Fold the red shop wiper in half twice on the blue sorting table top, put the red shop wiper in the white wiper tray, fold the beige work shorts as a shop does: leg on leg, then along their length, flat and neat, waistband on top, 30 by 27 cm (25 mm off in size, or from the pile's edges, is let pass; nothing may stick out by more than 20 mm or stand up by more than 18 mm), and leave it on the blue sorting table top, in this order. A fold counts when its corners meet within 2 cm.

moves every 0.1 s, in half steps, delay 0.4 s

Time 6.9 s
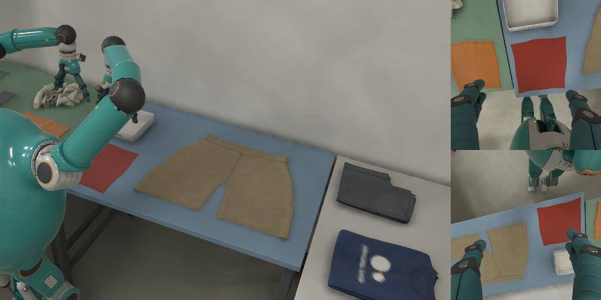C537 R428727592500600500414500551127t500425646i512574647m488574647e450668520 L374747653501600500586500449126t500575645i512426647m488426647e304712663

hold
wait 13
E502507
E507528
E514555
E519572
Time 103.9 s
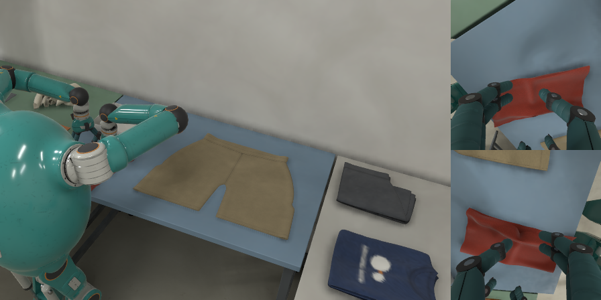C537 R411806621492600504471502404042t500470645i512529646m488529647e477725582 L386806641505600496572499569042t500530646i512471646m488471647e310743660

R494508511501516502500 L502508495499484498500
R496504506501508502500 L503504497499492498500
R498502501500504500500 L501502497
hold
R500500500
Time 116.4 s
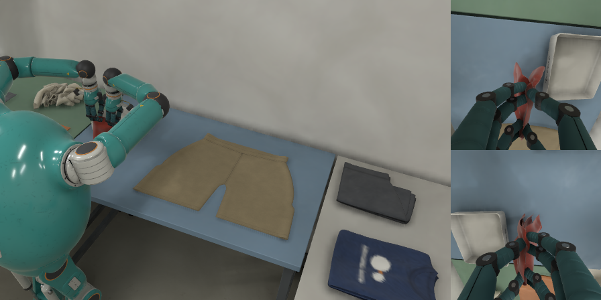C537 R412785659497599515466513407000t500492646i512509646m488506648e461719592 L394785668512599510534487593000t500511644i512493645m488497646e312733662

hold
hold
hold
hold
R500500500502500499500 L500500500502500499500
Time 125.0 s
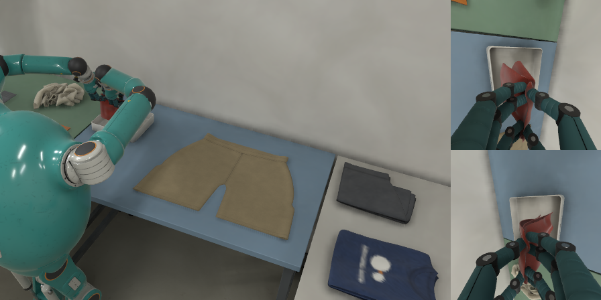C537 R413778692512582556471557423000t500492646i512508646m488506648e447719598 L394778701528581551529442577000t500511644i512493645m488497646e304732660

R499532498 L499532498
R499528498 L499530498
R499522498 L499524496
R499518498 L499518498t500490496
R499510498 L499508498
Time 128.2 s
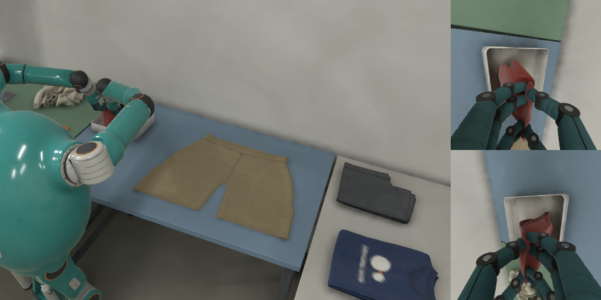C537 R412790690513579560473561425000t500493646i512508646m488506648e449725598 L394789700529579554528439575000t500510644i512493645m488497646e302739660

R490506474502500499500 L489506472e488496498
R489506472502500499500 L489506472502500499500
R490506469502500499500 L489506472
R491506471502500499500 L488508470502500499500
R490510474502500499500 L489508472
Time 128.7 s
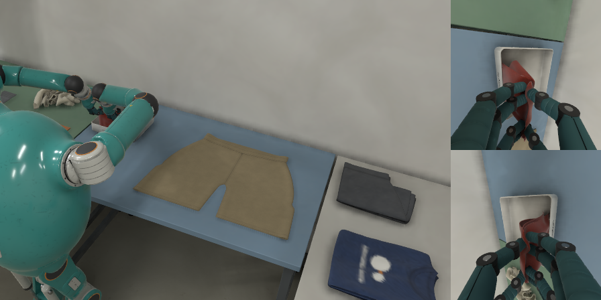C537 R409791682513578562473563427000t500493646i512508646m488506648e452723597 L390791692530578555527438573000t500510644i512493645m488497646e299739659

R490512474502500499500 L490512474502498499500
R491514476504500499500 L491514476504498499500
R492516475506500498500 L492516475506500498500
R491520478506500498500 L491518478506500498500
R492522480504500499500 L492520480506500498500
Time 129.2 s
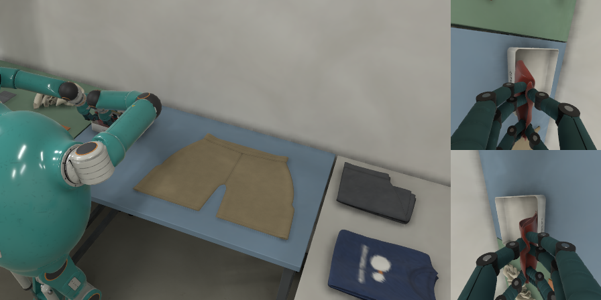C537 R407793675514576563474564428000t500493646i512508646m488506648e454723596 L388793685530576557526436572000t500510644i512493645m488497646e296741658

R492524480504500499500 L492524480504500499500
R492524480506500498500 L493524481504500499500
R493526481 L493526483504500499500
R494524485502500499500e494512502 L494524485504500499500
R495524487502500499500e494510502 L494524485
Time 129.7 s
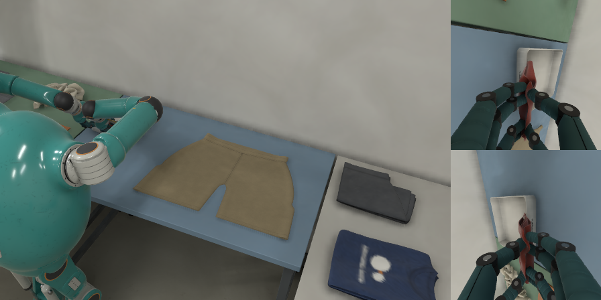C537 R405798669515573567475568431000t500493646i512508646m488506648e455726596 L386798679531573561525432569000t500510644i512493645m488497646e294746656

R495524487502500499500 L495524487502500499500
R496524489 L496522489e501510497
R497518493502500499500 L498518490
R500516494 L498516494
R500516494 L498516494502500499500
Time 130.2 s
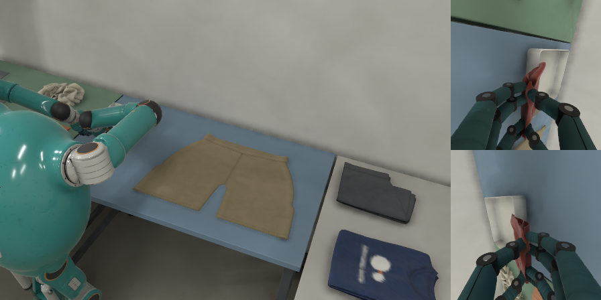C537 R403805665516571569476570433000t500493646i512508646m488506648e454731596 L384805675532571563524430567000t500510644i512493645m488497646e293751654

R499512496 L499512496
R499508498 L499508498
hold
hold
hold
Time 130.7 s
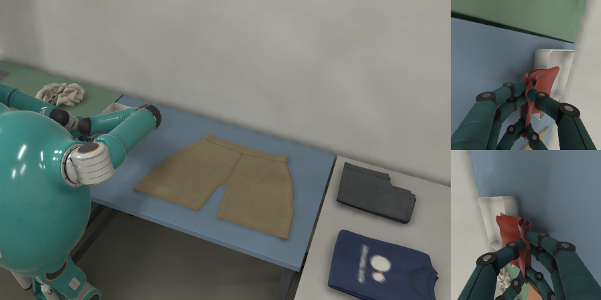C537 R402809663516570569476571434000t500493646i512508646m488506648e454734596 L384809673532570563524429566000t500510644i512493645m488497646e293754654

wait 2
R499502496 L499502496
R498504494 L498504494498500501500
R496506491498500501500 L494506491496500501500
R496508489496500501500 L494508490496500501500
R494510485496500501500 L494510485496500501500
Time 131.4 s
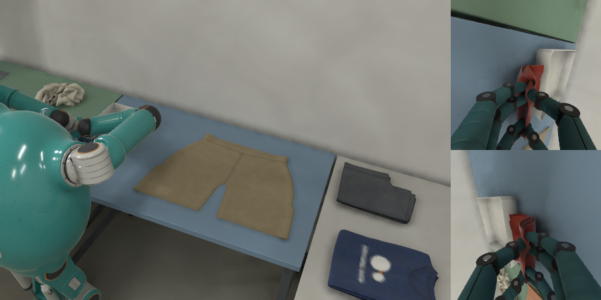C537 R402810663516570569476571434000t500493646i512508646m488506648e454735596 L384810673532570563524429566000t500510644i512493645m488497646e293754653

R493510483496500501500 L493510483494500502500
R493510481494502502500 L493510481494500502500
R493510481494502502500 L493508481494500502500
R493508481494500502500 L493508481494500502500
R493508481493500503500e498494501 L493508481493500503500
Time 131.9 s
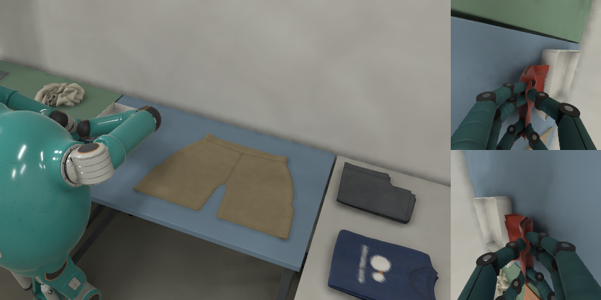C537 R401812660515572568475569432000t500493646i512508646m488506648e454736596 L382812669532573561525432568000t500510644i512493645m488497646e293755653

R494508479490500502500 L492508480491500504500
R492506480490500502500 L493506481491500504500
R493506481491500504500 L491506482491500504500
R493506481491500504500 L492506480491500504500e499492503
R494506479491500504500 L492506480491500504500
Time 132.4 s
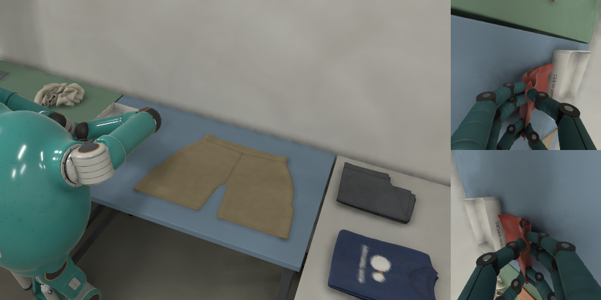C537 R399815654514577562473563427000t500493646i512508646m488506648e454736596 L380815663530578556527437573000t500510644i512493645m488497646e292756652

R494504479491500504500 L493504481491500504500
R493504483491500504500 L493504483493500503500
R495504487493500503500 L495502487493500503500
R496502489 L494502490
R499502492498500501500 L497500493496500501500
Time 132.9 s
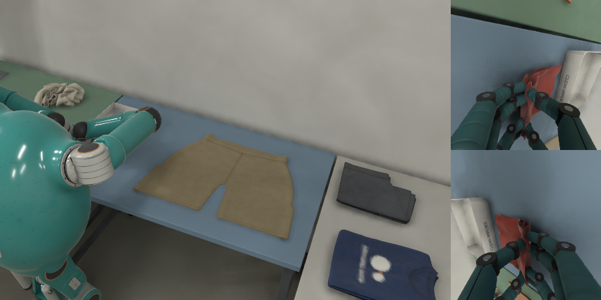C537 R397816649511582556471556422000t500493646i512508646m488506648e454736595 L378816658528583549529444578000t500510644i512493645m488497646e292755653

R500500496498500501500
R500500500 L500500500
hold
hold
Lt500490496
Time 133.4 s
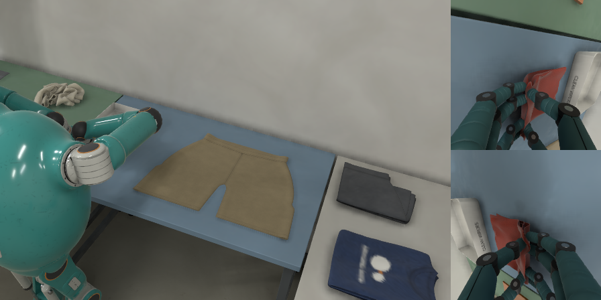C537 R396817646510585552471552420000t500493646i512508646m488506648e455736595 L377817655526586545530449581000t500510644i512493645m488497646e292754653

Lt500494497i500502499m500504497
Lt500502500i500495501m500493500
Lt500508501i500490501m500486500
Lt500509501i500489501m500485500
Lt500508501i500492501m500489501
Lt500503501i500496501m500495501
Lt500501500
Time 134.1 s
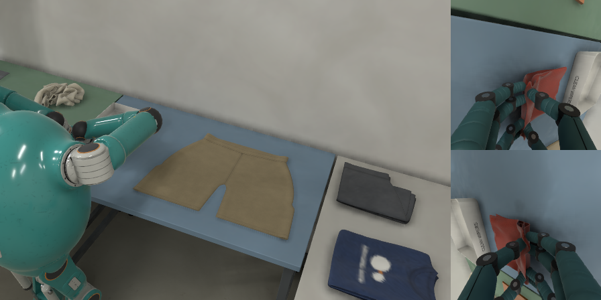C537 R396817646510585552470552420000t500493646i512508646m488506648e455736595 L377817655526586545530449581005t500512644i512489646m488492646e292754653

hold
hold
Lm500501500
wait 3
L497492499500502500500t500508500i500492500m500491500
L494484500499504503500t500515500i500486500m500485500
L493478503497506503500
L491472504497508503500
L489466504497510503500
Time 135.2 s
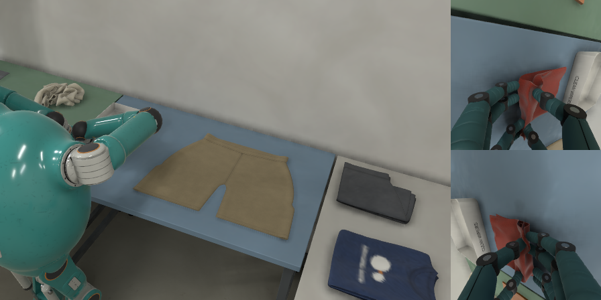C537 R396817646510585552470552420000t500493646i512508646m488506648e455736595 L377817655526586545530449581021t500519645i512481647m488482647e291754653

L488462507495512504500
L488460509493512505500
L492464507493514505500
L496474506493518509500e493458503
L498484507494524513500e505464507
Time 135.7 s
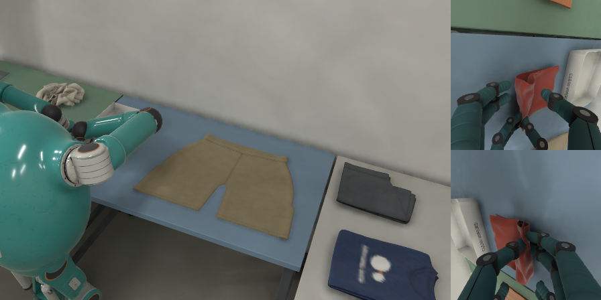C537 R396817646510585552470552420000t500493646i512508646m488506648e455736595 L374809656527587540537452579049t500534645i512468647m488467647e287745653

L505490513496526517500e514476509
L511492517495528519500
R500498500 L517492521495528521500
L520498522495528521500
L525496525497530520500
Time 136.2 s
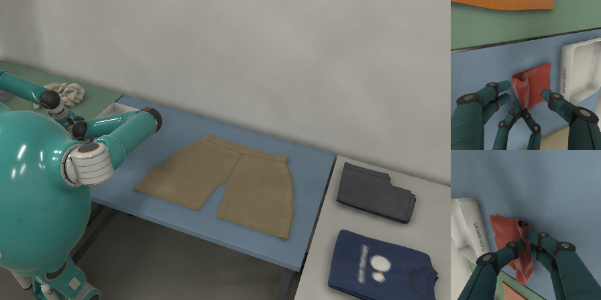C537 R396817646509585551470552420000t500493646i512508646m488506648e455737595 L373802658525592531555461574050t500534645i512467647m488467647e287735654

L526494528497530520500
L526496528495528519500
L525498527495528519500
L525498525497530520500
L524498523497530520500
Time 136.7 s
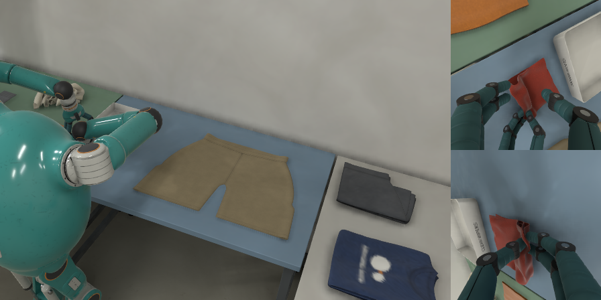C537 R396817646510585552470552420000t500493646i512508646m488506648e455736595 L378800664513597521579477556050t500534645i512467647m488467647e298733659

L526502518497530519500
L530504512494530517500
L536506505494530517500
L543508500494530517500
L547512494494528517500
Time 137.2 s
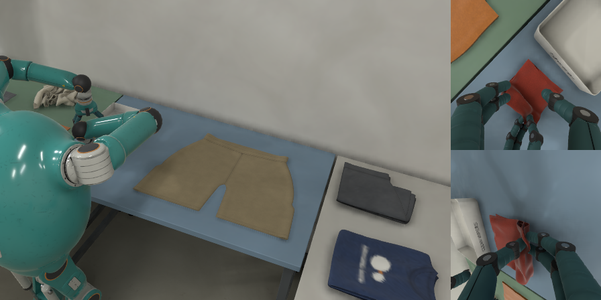C537 R396817646510585552470552420000t500493646i512508646m488506648e455736595 L384800670499599515595496532050t500534645i512467647m488467647e312733662

L548514492496528517500
L548516490496530517500
L544518491496530517500
L536520494495528515500
L526518496495524515500
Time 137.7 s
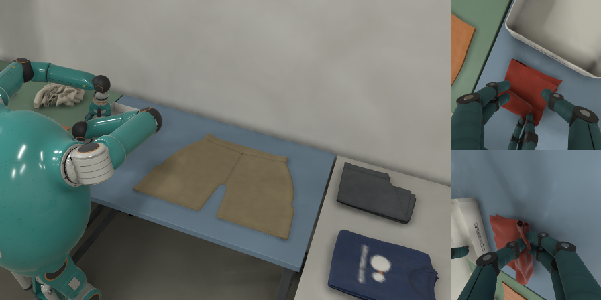C537 R396817646510585552470552420000t500493646i512508646m488506648e455736595 L395802670486598510599514504050t500534645i512467647m488467647e332735662

L516518498496520512500
L511518500497518510500
L505520502499514509500
L503522501500510506500
L501522502500506504500
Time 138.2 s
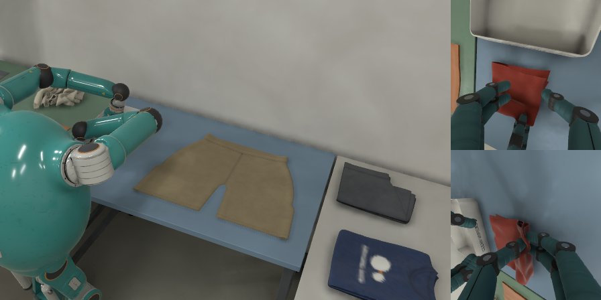C537 R396817646510585552470552420000t500493646i512508646m488506648e455736595 L405807669473596510593528478050t500534645i512467647m488467647e348738658

L501516502499504503500
L500508500
L500504500
hold
hold
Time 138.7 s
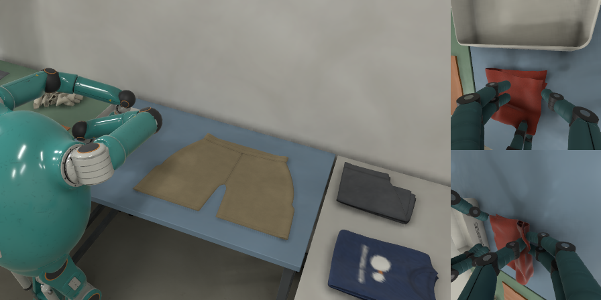C537 R396817646510585552470552420000t500493646i512508646m488506648e455736595 L406812669468594512588534468050t500534645i512467647m488467647e352740656

hold
L499506498
L499512498499500496500
L497516499498500494500
L498516501498500494500
L498514501499500496500
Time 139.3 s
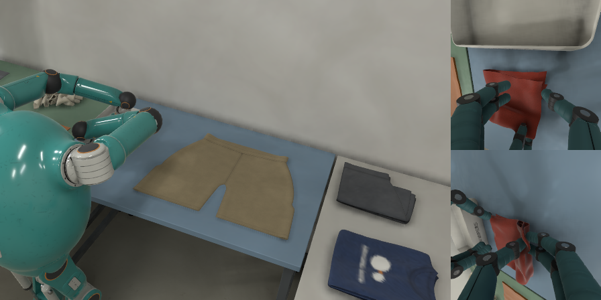C537 R396817646510585552470552420000t500493646i512508646m488506648e455736595 L406813669468594512588534467050t500534645i512467647m488467647e352741656

L498512501499500496500
L498510501
hold
hold
hold
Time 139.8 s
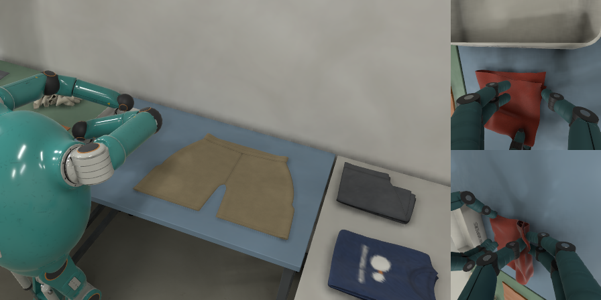C537 R396817646510585552470552420000t500493646i512508646m488506648e455736595 L406818669472595510589530467050t500534645i512467647m488467647e350743656

hold
Lt500501501
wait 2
L500502500
L501502502
L500502504t500502501
L500500506
L501500508
L504502509t500502500
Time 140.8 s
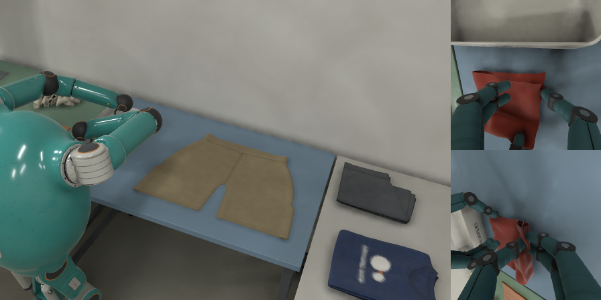C537 R396817645509585552470552420000t500493646i512508646m488506648e455736595 L406818669473596510590529467049t500533646i512467647m488467647e350743656

L504502509
L504502509
L504502509
L504502509503498501500t500502500
L503502507
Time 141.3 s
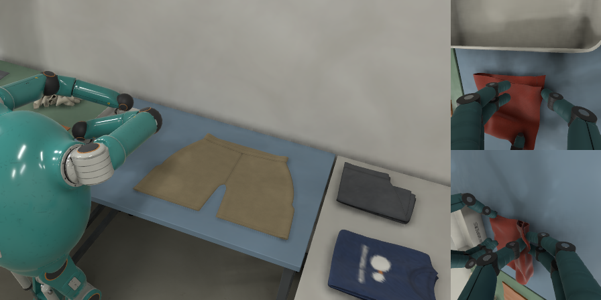C537 R396817645510585552470552420000t500493646i512508646m488506648e455736595 L406818671473596510590529467050t500534646i512467647m488467647e350743656

L501502508
L501502508500500500500
L502502506t500501500
hold
hold
